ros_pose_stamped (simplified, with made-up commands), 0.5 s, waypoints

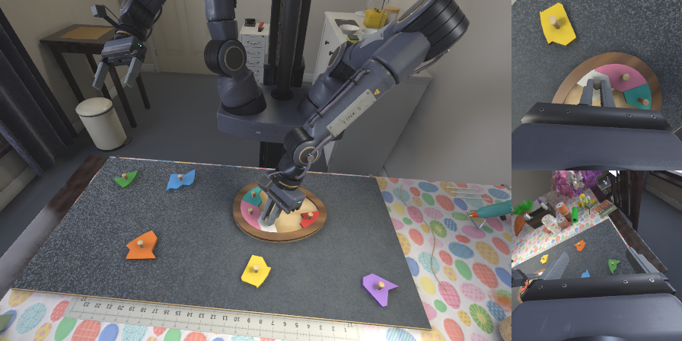R 290 -458 294, 85 -9 -51, -25 -94 -25, 110. L 499 -24 45, 24 -26 -94, -73 -68 0, 13. Base. Camera 870 -42 593, -71 -4 -71, -8 100 3
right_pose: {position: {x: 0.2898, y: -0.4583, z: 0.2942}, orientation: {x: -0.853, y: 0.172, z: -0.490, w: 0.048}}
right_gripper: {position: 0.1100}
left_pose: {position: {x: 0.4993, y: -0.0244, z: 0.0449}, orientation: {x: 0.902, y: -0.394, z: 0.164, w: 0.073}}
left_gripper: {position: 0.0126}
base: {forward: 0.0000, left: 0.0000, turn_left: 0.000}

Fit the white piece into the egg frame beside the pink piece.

right_pose: {position: {x: 0.2899, y: -0.4588, z: 0.2940}, orientation: {x: -0.853, y: 0.172, z: -0.490, w: 0.048}}
left_pose: {position: {x: 0.4993, y: -0.0242, z: 0.0447}, orientation: {x: 0.904, y: -0.387, z: 0.167, w: 0.071}}
left_gripper: {position: 0.0296}
base: {forward: -0.0001, left: 0.0000, turn_left: 0.000}
